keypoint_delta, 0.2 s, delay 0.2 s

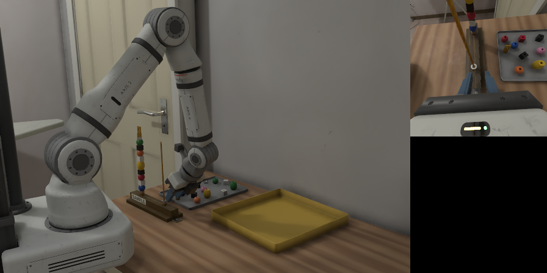R -117 543 1392, -45 75 48, 73 0 68, 28. Base. Camera 614, -1 24 97, 100 3 0

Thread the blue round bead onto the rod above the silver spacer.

R526503585488500474476500485
